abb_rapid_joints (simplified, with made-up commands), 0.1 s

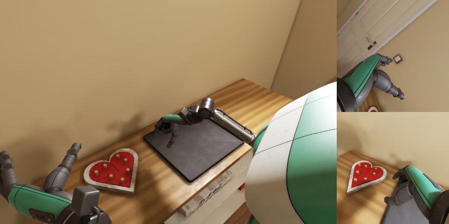R joints -11 37 31 129 49 -72 37, 443 -370 139, 23 38 -89, 90 -42 6, 41, tips 15 8 125, 15 85 125, 7 44 74, -10 40 66, -22 39 60. L joints 44 28 -30 137 1 -67 128, 518 43 439, 61 -79 3, -79 -61 -4, 96, tips 15 12 123, 21 -106 124, 4 -106 125, -13 -107 122, -28 -104 102. Torso joints 239. Base. Camera 211 227 748, 27 -76 -60, -94 -35 3
T_ROB_R: MoveAbsJ [-10.9,37.4,30.7,128.6,48.6,-72.2,37.4], v10, fine, tool0;
T_ROB_R: g_MoveTo 41.3;
T_ROB_R: Set_thumb [14.9,8.4,124.9];
T_ROB_R: Set_index [15.0,85.3,125.4];
T_ROB_R: Set_middle [6.5,44.0,74.0];
T_ROB_R: Set_ring [-9.9,40.3,65.8];
T_ROB_R: Set_little [-21.7,38.9,59.5];
T_ROB_L: MoveAbsJ [44.0,28.3,-30.1,136.6,1.1,-66.6,127.7], v10, fine, tool0;
T_ROB_L: g_MoveTo 96.0;
T_ROB_L: Set_thumb [15.1,12.0,123.1];
T_ROB_L: Set_index [21.1,-105.6,124.2];
T_ROB_L: Set_middle [4.0,-106.2,125.3];
T_ROB_L: Set_ring [-12.6,-106.9,121.5];
T_ROB_L: Set_little [-28.1,-104.4,102.2];
Set_torso [239.3];
Set_base [0.0,0.0,0.0];

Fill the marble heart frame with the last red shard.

T_ROB_R: MoveAbsJ [-12.1,37.0,32.7,128.6,50.6,-72.5,35.5], v80, fine, tool0;
T_ROB_R: g_MoveTo 41.0;
T_ROB_R: Set_thumb [15.1,9.2,124.8];
T_ROB_R: Set_index [15.0,84.7,125.3];
T_ROB_R: Set_middle [6.5,44.0,74.1];
T_ROB_R: Set_little [-21.5,38.9,59.6];
T_ROB_L: MoveAbsJ [44.0,28.2,-30.2,136.5,1.0,-66.6,127.8], v10, fine, tool0;
Set_base [0.0,0.1,0.0];
